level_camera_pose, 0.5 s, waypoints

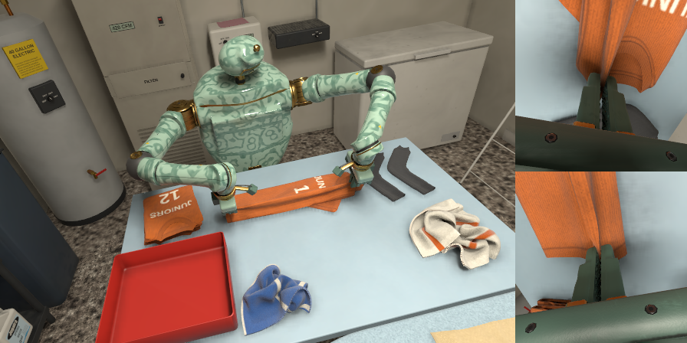R -183 729 784, -6 93 35, 17 36 -92, 3. L 241 728 859, -6 93 35, -16 -36 92, 5. Base. Camera 1584, -7 60 80, 99 12 0
R454682446494593535517536408003 L560682465494593535484464592005 B500500500

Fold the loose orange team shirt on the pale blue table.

R456687436493590543516544412000 L562687455493590543485456589007
